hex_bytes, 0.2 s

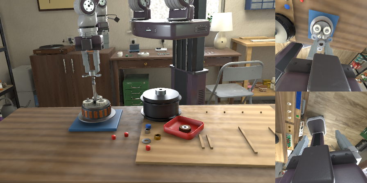R -196 165 1293, 0 100 0, -45 0 89, 94. L -179 196 863, 1 100 0, -100 1 6, 27. Base. Camera 412, -1 32 95, 100 4 0

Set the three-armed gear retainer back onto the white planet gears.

8008008008008008000007FE8048548007FE7F1FFF800800800
